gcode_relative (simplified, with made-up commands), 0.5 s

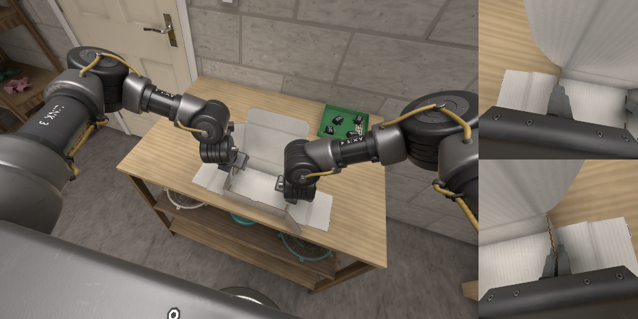R 520 -58 21, 46 -5 -89, -11 -99 0, 2. L 548 149 75, 50 -7 -86, -15 -99 0, 0. Base. Head 15 52. Camera 122 20 664, 59 16 -79, 27 -96 0

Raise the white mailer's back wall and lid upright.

T1 G91 G1 X-0.6 Y0.4 Z-5.2 A0.0 B0.0 C0.0 S0.0
